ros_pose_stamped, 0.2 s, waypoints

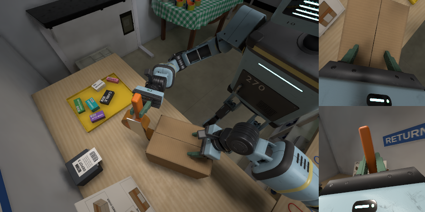R 643 -194 364, 78 53 34, 56 -83 0, 22. L 509 -18 211, 28 -42 -86, -83 -56 0, 74. Base. Camera 720 34 782, -31 -42 -85, -81 59 0
right_pose: {position: {x: 0.6426, y: -0.1938, z: 0.3642}, orientation: {x: -0.549, y: -0.170, z: -0.782, w: 0.240}}
right_gripper: {position: 0.0218}
left_pose: {position: {x: 0.5086, y: -0.0183, z: 0.2108}, orientation: {x: 0.851, y: -0.455, z: 0.231, w: 0.122}}
left_gripper: {position: 0.0742}
base: {forward: 0.0000, left: 0.0000, turn_left: 0.000}

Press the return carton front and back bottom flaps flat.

right_pose: {position: {x: 0.6370, y: -0.1832, z: 0.3662}, orientation: {x: -0.554, y: -0.165, z: -0.780, w: 0.242}}
right_gripper: {position: 0.0000}
left_pose: {position: {x: 0.5088, y: -0.0175, z: 0.2055}, orientation: {x: 0.850, y: -0.461, z: 0.224, w: 0.121}}
left_gripper: {position: 0.0773}
base: {forward: 0.0000, left: 0.0000, turn_left: 0.001}
